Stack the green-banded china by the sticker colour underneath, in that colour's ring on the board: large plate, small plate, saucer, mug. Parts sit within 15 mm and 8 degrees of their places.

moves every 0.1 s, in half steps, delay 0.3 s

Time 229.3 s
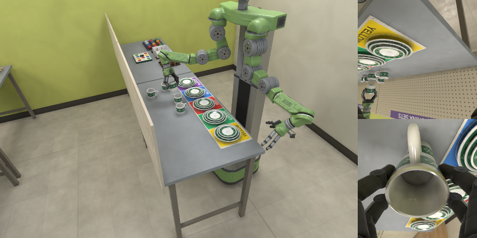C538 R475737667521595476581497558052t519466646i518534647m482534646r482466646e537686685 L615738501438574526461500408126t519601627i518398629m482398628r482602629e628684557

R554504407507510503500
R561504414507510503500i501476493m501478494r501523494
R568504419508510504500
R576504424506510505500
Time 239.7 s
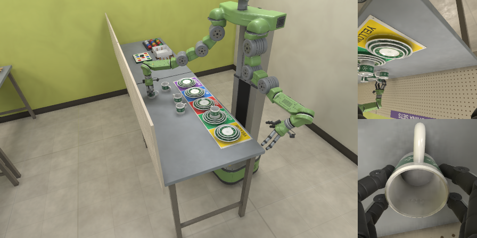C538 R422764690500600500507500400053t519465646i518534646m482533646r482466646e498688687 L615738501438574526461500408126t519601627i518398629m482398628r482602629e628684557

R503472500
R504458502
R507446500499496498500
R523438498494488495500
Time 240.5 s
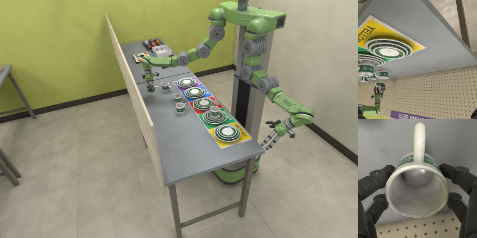C538 R425751689502600497514497401053t519465646i518534646m482533646r482466646e501688687 L615738501438574526461500408126t519601627i518398629m482398628r482602629e628684557

R582464488472450485500
R579466487471454487500
R575470488472456488500
R567474491474462491500
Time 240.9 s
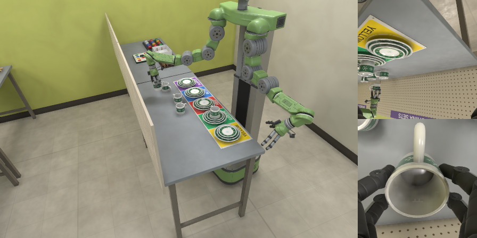C538 R443741686516597482548477415053t519465646i518534646m482533646r482466646e510688690 L615738501438574526461500408126t519601627i518398629m482398628r482602629e628684557

R554478493478468494500
R532486497487482495500
R513494501e501476502 Le500502500
R504500502499498498500
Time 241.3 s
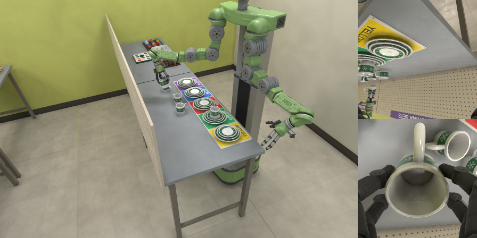C538 R456736684526592472566462435053t519465646i518534646m482533646r482466646e516683691 L615738501438574526461500408126t519601627i518398629m482398628r482602629e628684557

hold
hold
hold
hold
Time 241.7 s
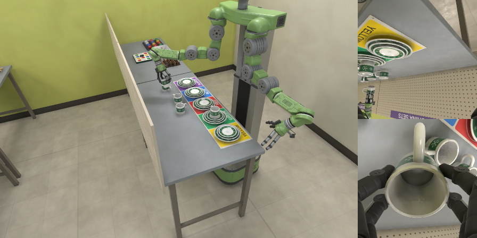C538 R459735683529591470569458440053t519465646i518534646m482533646r482466646e517678691 L615738501438574526461500408126t519601627i518398629m482398628r482602629e628684557

R510500476500494503500
R520502449499486508500
R526502427500480510500
R530500415499478513500
R532502408499476513500
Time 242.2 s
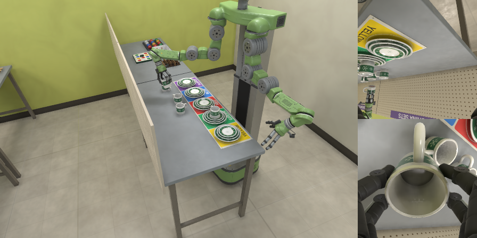C538 R460736680528591471571459443053t519465646i518534646m482533646r482466646e518679690 L615738502438574526461500408126t519601627i518398629m482398628r482602629e628684557

R534504404499474513500
R538504402500474514500
R541504406500472514500
R550504415500470514500
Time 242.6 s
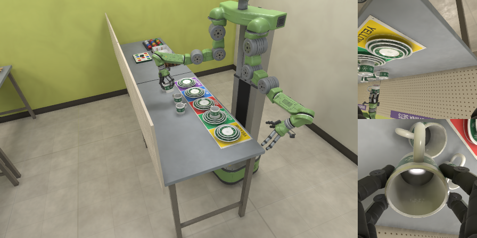C538 R466736661524594476583467456053t519465646i518534646m482533646r482466646e526684683 L615738501438574526461500408126t519601627i518398629m482398628r482602629e628684557

R560504425500468514500
R568506441500468514500
R576506458501468512500
R583504475503468510500
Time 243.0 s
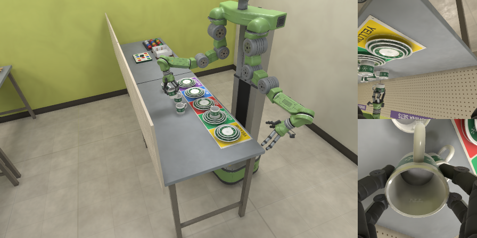C538 R475738640518597482594478475053t519465646i518534646m482533646r482466646e535690676 L615738501438574526461500408126t519601627i518398629m482398628r482602629e628684557

R589504490504468512500
R596506507504468512500
R601506521504470509500
R603506530506470508500e577516553
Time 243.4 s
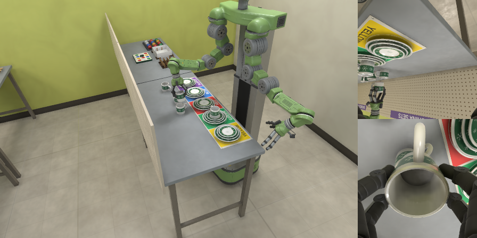C538 R492739632512599488599488498053t519465646i518534646m482533646r482466646e548693676 L615738501438574526461500408126t519601627i518398629m482398628r482602629e628684557

R602506535506470508500e572516559
R598508538506472505500e565510567
R596510537506474505500
R582530532506476505500
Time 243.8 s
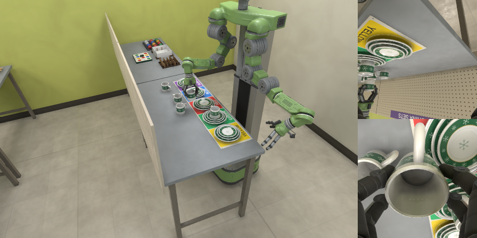C538 R517741637504600494597497524053t519465646i518534646m482533646r482466646e571697689 L616738501438574526461500408126t519601627i518398629m482398628r482602629e628684557

R566548527505480504500
R542556517503488500500
R519554509
R505544504
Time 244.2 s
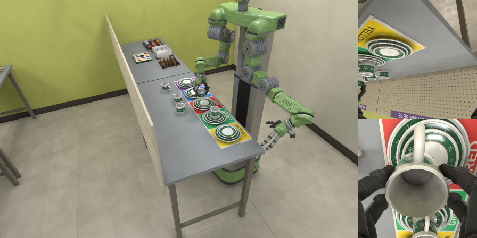C538 R533745643500600499592501539053t519465646i518534646m482533646r482466646e579698701 L616738501438574526461500408126t519601627i518398629m482398628r482602629e628684557

R501532502t500512498i499482496m499484497r499518496
R500516500t500504499i500494499m500494499r500506499
Rt500499500i500501500m500501500r500499500
Rt500499500i500501500m500501500r500499500
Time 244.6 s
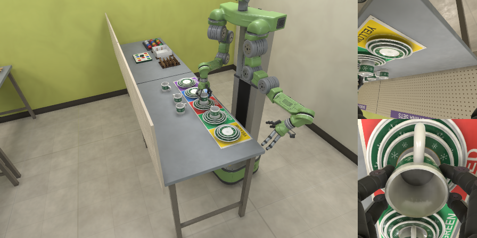C538 R537756644500600499591500542053t519465646i518534646m482533646r482466646e581701707 L616738501438574526461500408126t519601627i518398629m482398628r482602629e628684557

Rt500498500i500501500m500501500r500499500
Rt500498500i500502500m500502500r500498500
Rt500495500i500505500m500506500r500494500
Rt500490500i500511500m500513500r500488500
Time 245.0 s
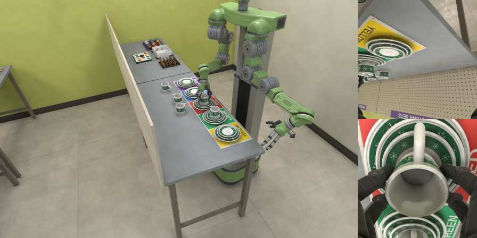C538 R537757644500600499591500542058t519463647i518537647m482535646r482464647e581702707 L616738501438574526461500408126t519601627i518398629m482398628r482602629e628684557

Rm500511500
Rr500494500
hold
R500500503
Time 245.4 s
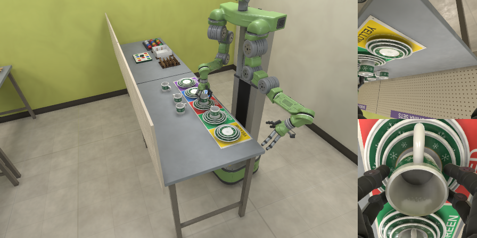C538 R537757644500600499591500542072t519455647i518544647m482544647r482456647e581702707 L616738501438574526461500408126t519601627i518398629m482398628r482602629e628684557

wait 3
R500500503
R498502504
hold
Re495534493
Re495534493
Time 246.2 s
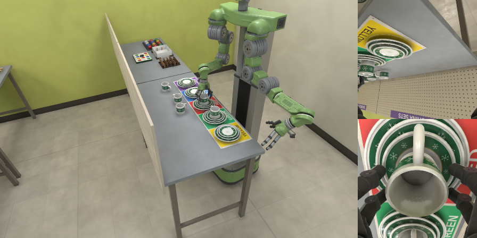C538 R537757645500600499591500542079t519453646i518548647m482548646r482453647e581702707 L616738501438574526461500408126t519601627i518398629m482398628r482602629e628684557

Re495534493
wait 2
R500476503
R497450502e494496492
R481432501500508500500e491500477
R461428501502520499500t500498500i500501500m500501500r500498500
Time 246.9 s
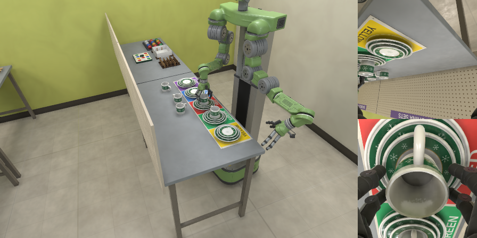C538 R537756645500600499591500542079t519453646i518548647m482548646r482453647e581701707 L616738501438574526461500408126t519601627i518398629m482398628r482602629e628684557

R432448502502538499500
R406478503500552500500i500501500r500499500
R392496504501560502500
R389504503501562502500
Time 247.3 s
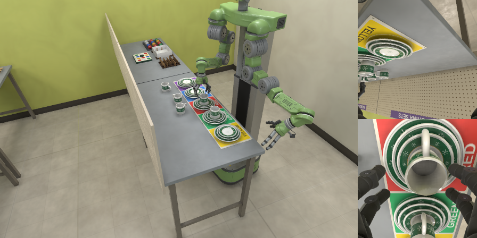C538 R531743645500600499595500532081t519451647i518548647m482548646r482452647e580701703 L616738501438574526461500408126t519601627i518398629m482398628r482602629e628684557

R389506503501560502500
R390506505501560502500e428506451
R394508510501562502500e426502459
R399508513500562503500
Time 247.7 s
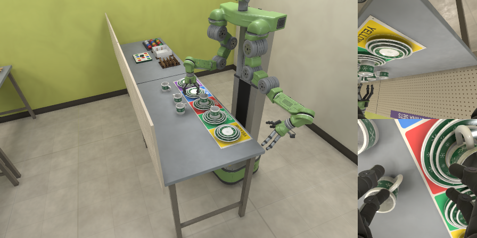C538 R505742645501600500599499483082t519451647i518548647m482548646r482451647e566702685 L616738501438574526461500408126t519601627i518398629m482398628r482602629e628684557

R406506523500562503500
R413506533501562502500
R423506543501562502500
R431506552500562503500
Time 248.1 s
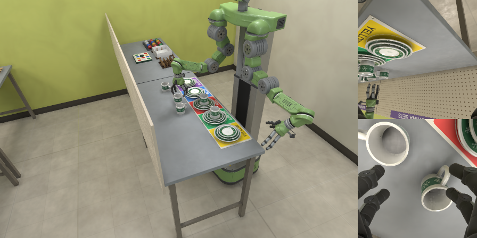C538 R486744647501600500584499446082t519451647i518548647m482548646r482451647e554703679 L615738501438574526461500408126t519601627i518398629m482398628r482602629e628684557

R441506562500562503500
R448506572501562502500
R458506582501560502500
R465506592501560502500
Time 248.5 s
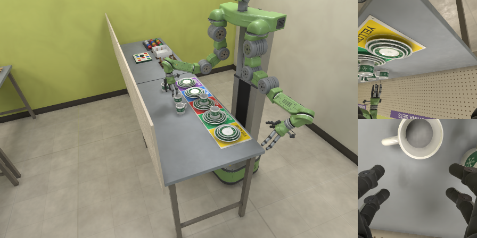C538 R469745657501600499550499414082t519451647i518548647m482548646r482451647e541704677 L615738501438574526461500408126t519601627i518398629m482398628r482602629e628684557

R472506601501562502500
R477506605501560502500
R481506607501560502500
R481506607503560500500
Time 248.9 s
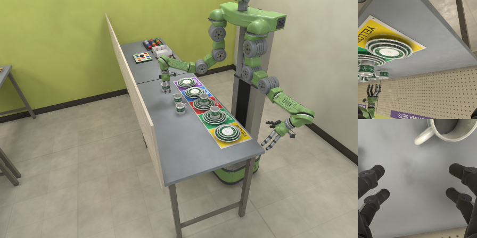C538 R460747678501600499500499400082t519451647i518548647m482548646r482451647e533706683 L615738501438574526461500408126t519601627i518398629m482398628r482602629e628684557

R483506606503558500500
R483504603503556500500
R485504589501550502500
R487504571501540502500
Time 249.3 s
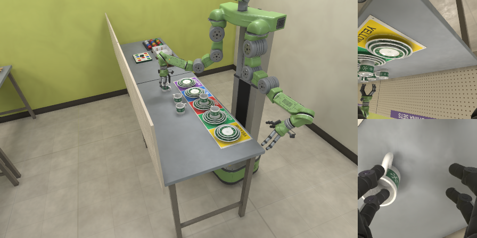C538 R456748698500600500462500408082t519451647i518548647m482548646r482451647e530706688 L615738501438574526461500408126t519601627i518398629m482398628r482602629e628684557

R495502541501522502500
hold
R501498502
hold
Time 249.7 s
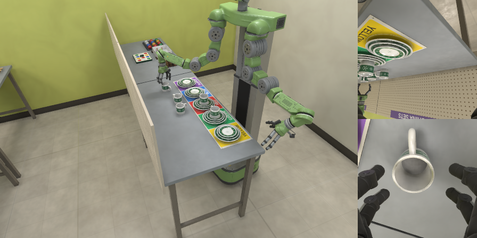C538 R453750716500600500432500426082t519451647i518548647m482548646r482451647e525706696 L615738502438574526461500408126t519601627i518398629m482398628r482602629e628684557

R502502499500500500500
R503522500
R504542502499500498500
R503552505
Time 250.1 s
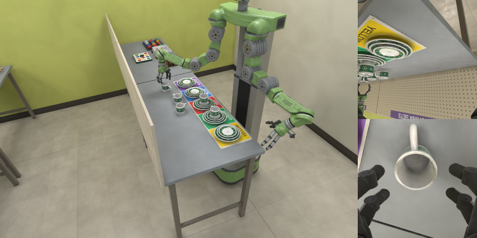C538 R453750716500600500432500426082t519451647i518548647m482548646r482451647e525706696 L615738501438574526461500408126t519601627i518398629m482398628r482602629e628684557

R502552503
R501542502
R503528500
R503514500
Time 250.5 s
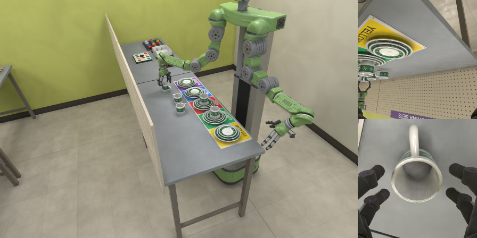C538 R453759717501600500432501427082t519451647i518548647m482548646r482451647e525708696 L615738501438574526461500408126t519601627i518398629m482398628r482602629e628684557

hold
hold
Rt500504500i500497500m500497500r500503500
Rt500509500i500492500m500491500r500508500
